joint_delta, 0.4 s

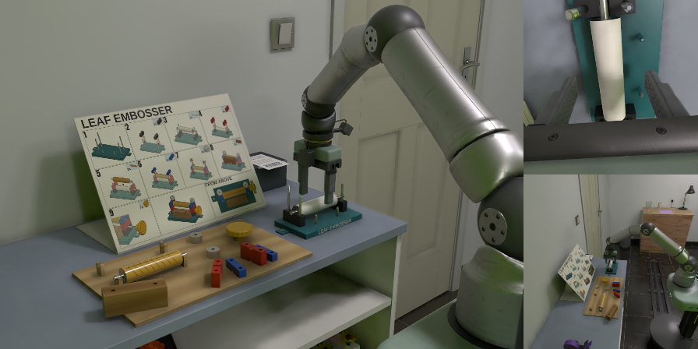R joints 16 51 -7 74 6 56 66, 635 -224 69, 0 0 -100, -100 1 0, 72. Torso joints 502. Base. Camera -312 778 576, 71 -63 -32, -66 -75 0

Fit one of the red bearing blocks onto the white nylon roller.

R470423503552488524527500
